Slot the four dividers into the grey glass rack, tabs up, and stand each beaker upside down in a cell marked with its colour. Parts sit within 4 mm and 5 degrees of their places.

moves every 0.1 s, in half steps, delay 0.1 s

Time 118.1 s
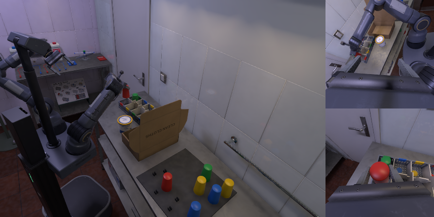C534 R434719642539567563585500447054e433659532 L343655580574565485449540424110e244653546

hold
R501508496
R501522496
R503544497
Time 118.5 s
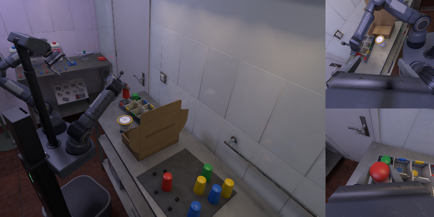C534 R434720641539567563585500447054e433659532 L343655580574565485449540424110e244653546

R501564498
R501582498
R501588498
R499584496
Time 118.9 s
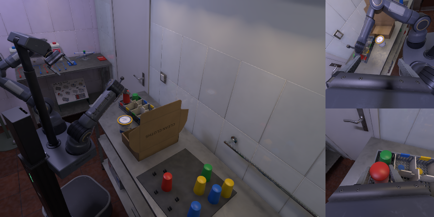C534 R435735642539567563585500447054e434663535 L343655580574566485449540424110e244653546

R499568496
R499546496
R499528498
R499512498
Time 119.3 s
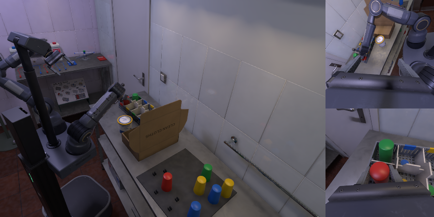C534 R435748641539567563585500447054e435669540 L343655580574566485449540424110e244653546

hold
hold
R501502496500500500511
hold
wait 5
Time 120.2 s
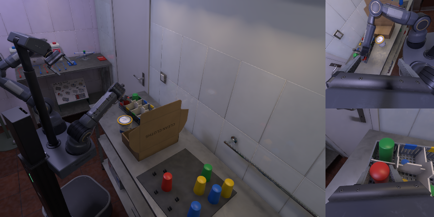C534 R434748641539566564585500447054e435670540 L342655580574565485449540424110e244653546

hold
R501498498
hold
R499490498
